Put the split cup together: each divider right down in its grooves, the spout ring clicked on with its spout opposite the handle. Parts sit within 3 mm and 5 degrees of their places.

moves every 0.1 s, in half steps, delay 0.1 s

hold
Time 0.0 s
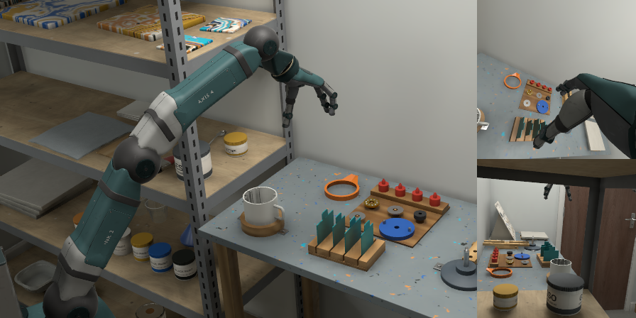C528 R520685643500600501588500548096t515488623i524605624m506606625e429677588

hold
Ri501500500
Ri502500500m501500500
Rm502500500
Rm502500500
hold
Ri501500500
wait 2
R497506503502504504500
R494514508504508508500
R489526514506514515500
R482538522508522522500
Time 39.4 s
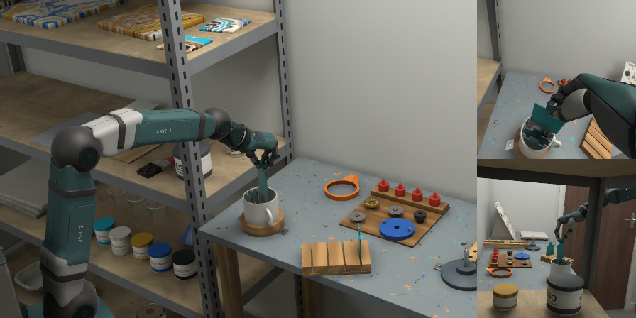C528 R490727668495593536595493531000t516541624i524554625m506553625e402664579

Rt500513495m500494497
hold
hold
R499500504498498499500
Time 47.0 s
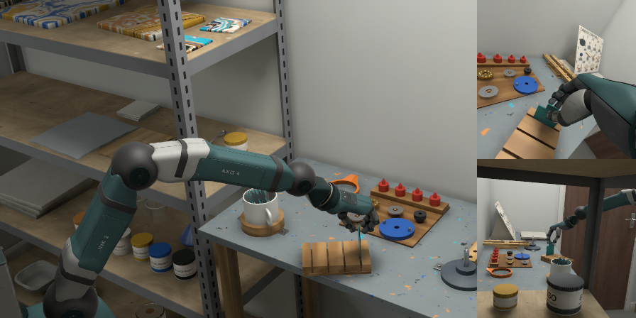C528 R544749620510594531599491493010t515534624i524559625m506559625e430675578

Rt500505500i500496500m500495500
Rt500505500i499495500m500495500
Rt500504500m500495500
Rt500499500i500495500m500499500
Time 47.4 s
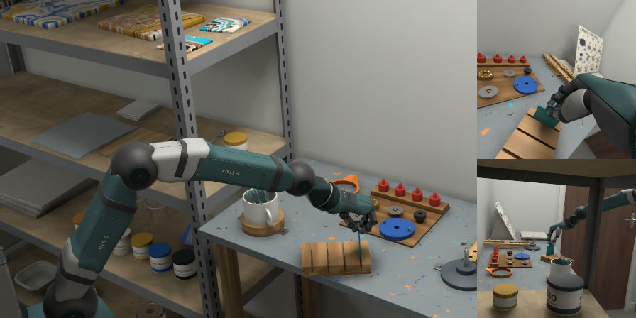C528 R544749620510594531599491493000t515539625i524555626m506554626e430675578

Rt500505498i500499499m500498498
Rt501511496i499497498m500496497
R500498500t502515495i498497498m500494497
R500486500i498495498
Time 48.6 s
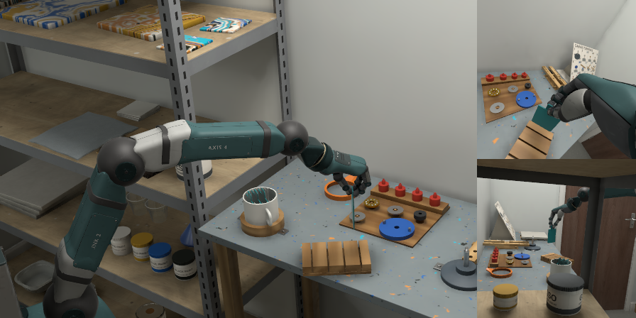C528 R539722625510594532600491497000t515541624i524554625m507553625e422671577

R424482577502484501500
R412494588503482500500
R408498593503480500500
R407500595503480503500
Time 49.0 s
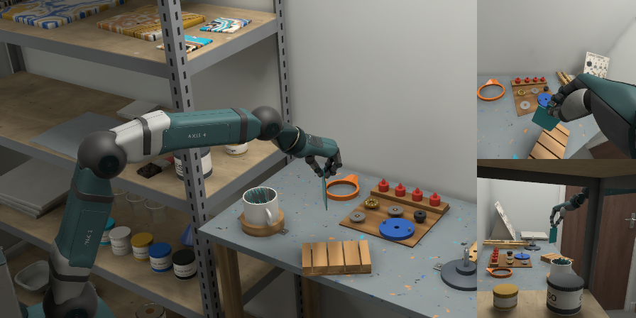C528 R522719642506594534599491509000t515541624i524554625m507553625e412667578

R407500597503480503500
R409502596502478501500
R413504591502478501500
R425514576502482501500
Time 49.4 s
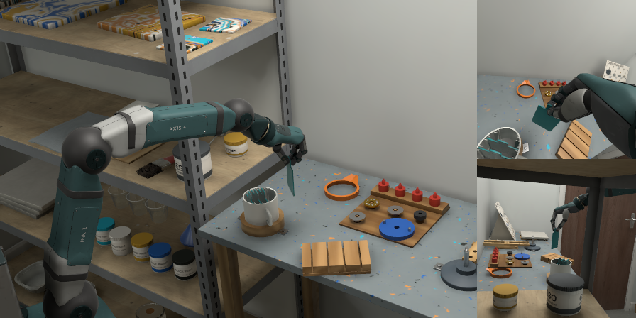C528 R503720661500594535597491524000t515541624i524554625m507553625e406665579

R442522561503486503500
R461526541
R479526522500496503500
R491518508
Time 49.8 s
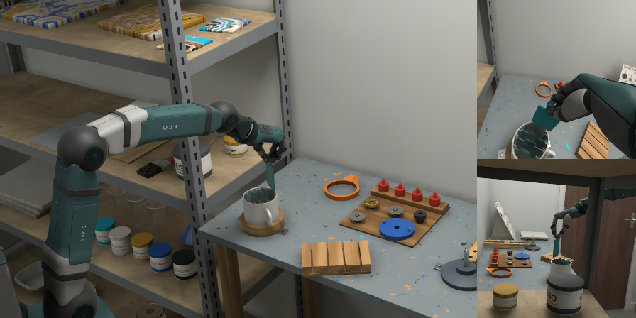C528 R494724669496593536595492530000t515541624i524554625m507553625e404665580

hold
R499500502
hold
hold
R499502502498498499500
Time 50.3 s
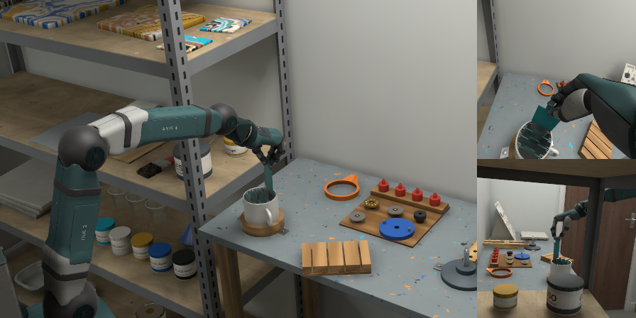C528 R494726670496593536595493531000t515541624i524554625m507553625e405665581

R500504503497496497500
R500506503
R500506500
R500508500
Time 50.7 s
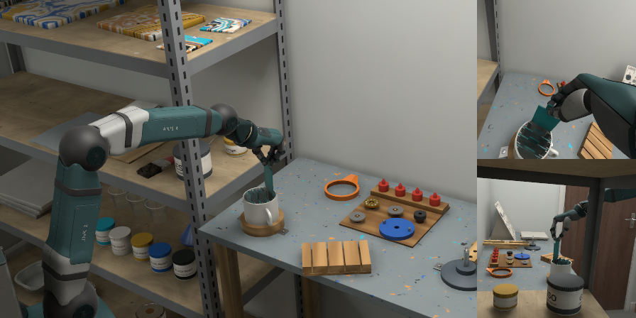C528 R494727670496594535594492533000t515541624i524554625m507553625e405666581

R500512500
R500516500
R500516500
hold
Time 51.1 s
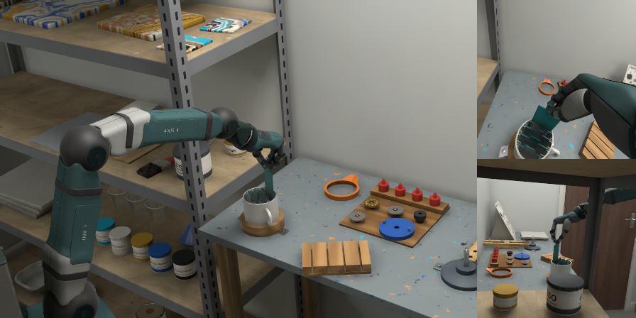C528 R494729670496594535594492533000t515541624i524554625m507553625e405666582

hold
hold
R500512500
R500528500
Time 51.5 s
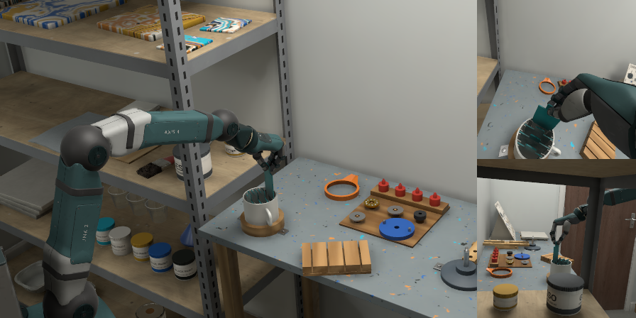C528 R494730670496594535594492533000t515541624i524554625m507553625e405666582

R500542500
R500550500
R500552500
R500548500
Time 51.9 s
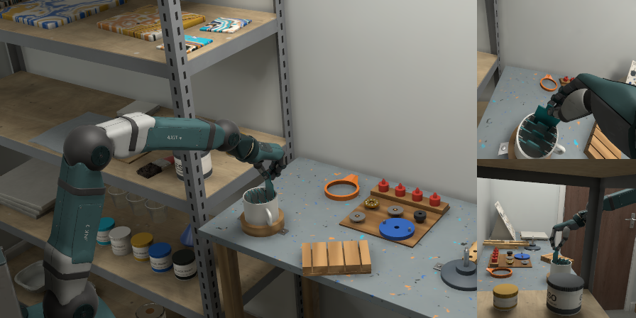C528 R494740670496594535594492533000t515541624i524554625m507553625e408667584

R500536500
R500524500
R500512500
hold
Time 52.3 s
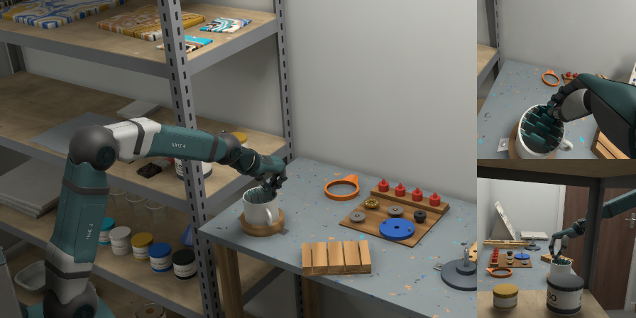C528 R494746671496594535594492533000t515541624i524554625m507553625e409667585

hold
R500500500t501509497i499496499m499495498
R502500501t500503499i500499499m500498499
R504500501t500499500i500501500m500501500
R504498501t500497500i500503500m500503500
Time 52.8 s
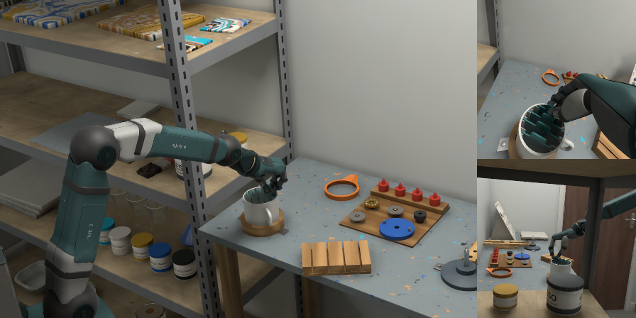C528 R494747671496594535594492533000t515539625i524554625m507554626e409668585

R503494500t500495500i500505500m500506500
R503490500t500493500i500506500m500508500
R502478501t500493500m500505500
R501470498t500494500
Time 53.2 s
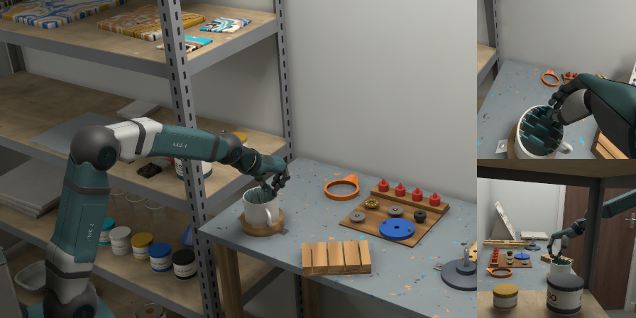C528 R495745671496594535594492533011t515534624i524560625m507560625e409668585

R502470481498500499500t500498500
R508476462495500496500t500501500
R512484438491502495500
R517492416489502494500
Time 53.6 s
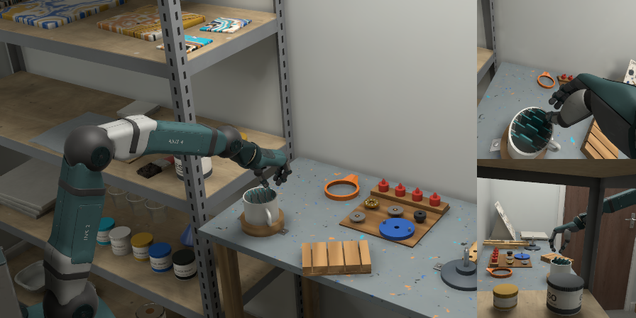C528 R496739663498595532594491533015t515532624i524561625m507561625e406666581

R522494394486502491500
R526496379484504492500
R527498372482506493500
R528500371481506495500
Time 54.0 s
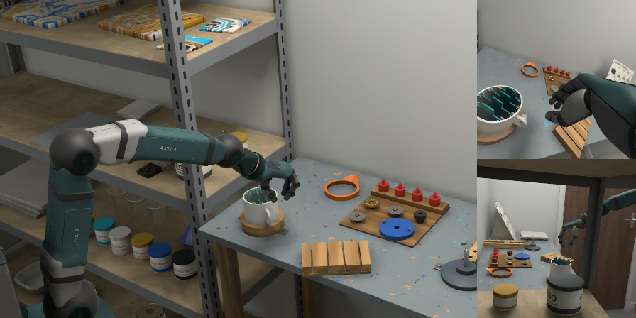C528 R500739643504597523594489531014t515532624i524561625m507561625e402664575

R529500369479506494500
R530504372481506495500
R526514387483506496500
R522530404484504497500
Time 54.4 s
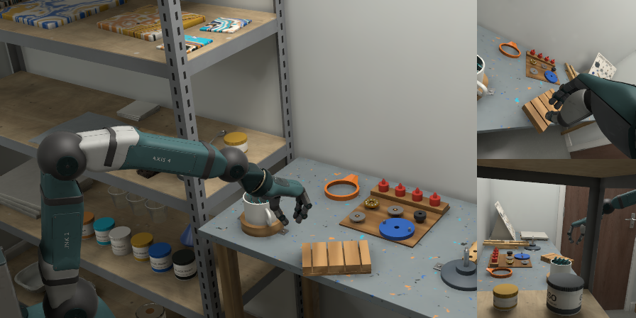C528 R507740614509599509595489528014t515532624i524561625m507561625e397662568

R516550430488504498500
R511566452
R506568474496502499500
R504562488
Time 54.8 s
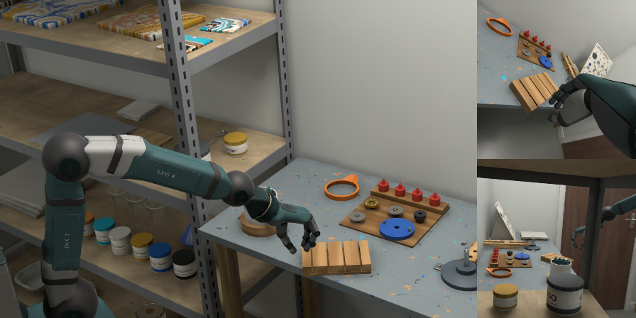C528 R509750604510599503596489527014t515532624i524561625m507561625e400663568

R502550494
R500538497
R498520499
R500506500
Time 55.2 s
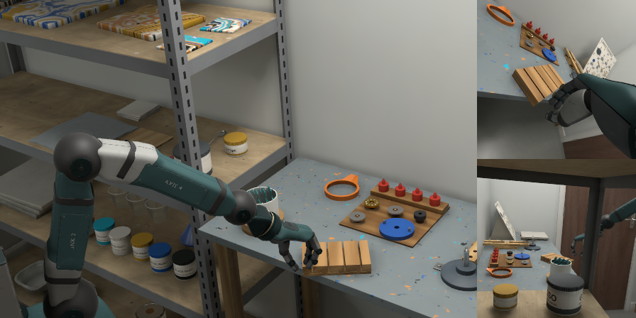C528 R509760603510599503596489527014t515532624i524561625m507561625e405664570

hold
hold
R500516500
R500532503
R502538507500498500500
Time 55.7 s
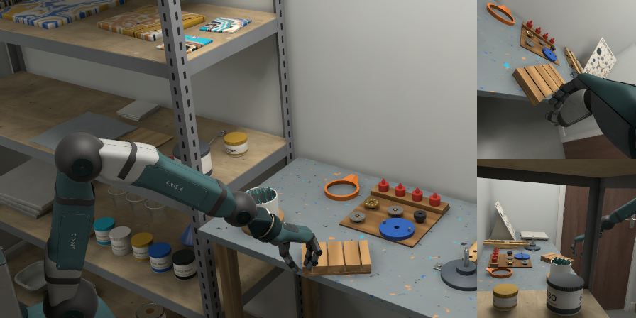C528 R509762603510599503596489527014t515532624i524561625m507561625e406664570

R500534513
R497520532500494500500
R495506550500490500500
R495502566500486500500
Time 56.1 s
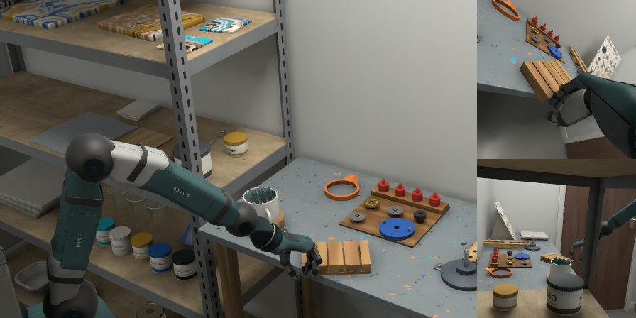C528 R509768608510599503595489530014t515532624i523560625m507561625e411666573

R500502572500486500500
R505502573500486500500i501502501
R509502572500488500500
R512502559500490500500i501503501
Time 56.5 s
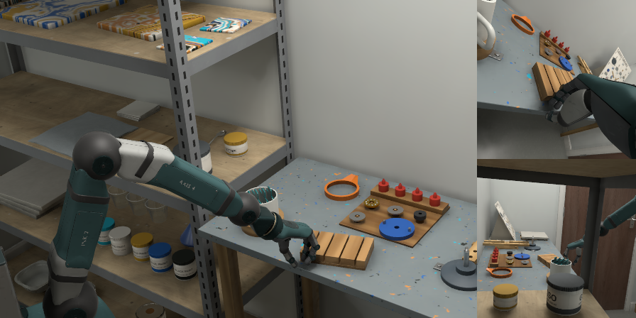C528 R509768622510599504591489540014t515532624i524560625m507561625e415668577

R510498542500494500500
R502482520
R496462502
R495436496i500501500
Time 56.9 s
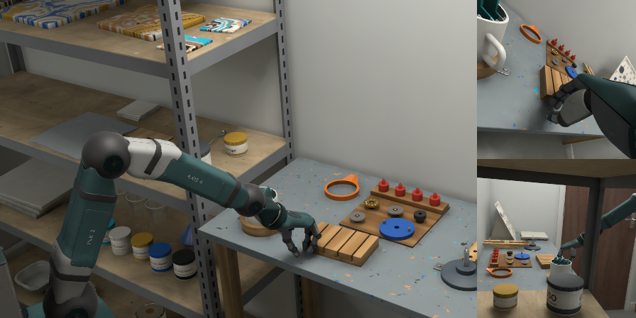C528 R511767629509599505590490543014t515532624i524562626m507561625e416668579

R497418503500498500500i500499499
R494414521499496502500
R487422541499492504500
R481440567498486506500
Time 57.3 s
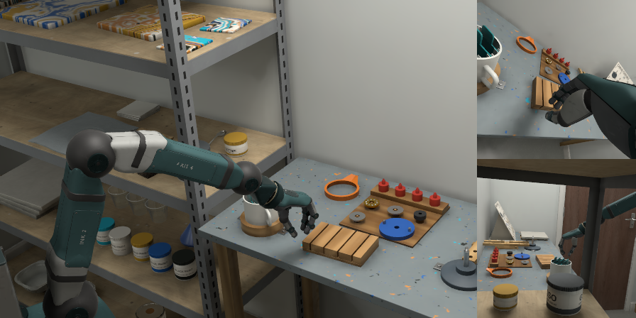C528 R510751630509599505589490544014t515532624i524561625m507561625e409666576

R475456591496482505500
R470470607496478507500
R469478611496478507500
R472482601496482507500
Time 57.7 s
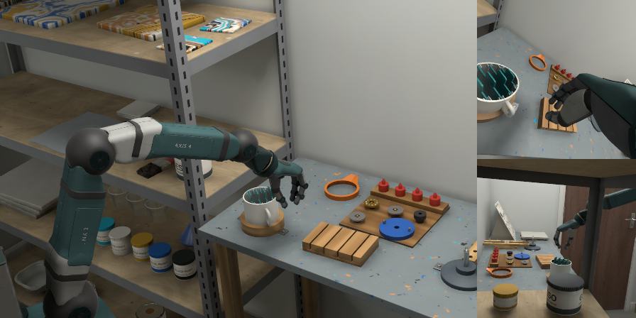C528 R504740650504600502582496557014t515532624i524561625m507561625e410667582

R473486584498486506500
R479490560497490503500
R487494541499492502500
R492496522
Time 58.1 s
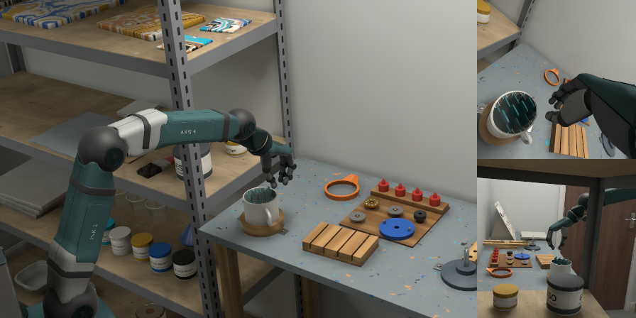C528 R499738664500600500577500564014t515532624i524561625m507561625e413669587

hold
hold
hold
B501500500
